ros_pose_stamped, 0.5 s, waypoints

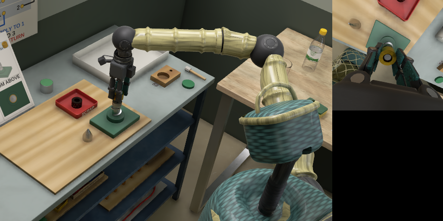R 800 -89 154, 0 0 -100, 45 -89 0, 36. Camera -334 827 1276, 54 -56 -63, -62 -77 16
pose: {position: {x: 0.7996, y: -0.0887, z: 0.1540}, orientation: {x: 0.973, y: 0.233, z: 0.000, w: 0.001}}
gripper: {position: 0.0360}

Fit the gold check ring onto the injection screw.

pose: {position: {x: 0.8003, y: -0.0890, z: 0.1385}, orientation: {x: 0.972, y: 0.233, z: 0.000, w: -0.001}}
gripper: {position: 0.0000}
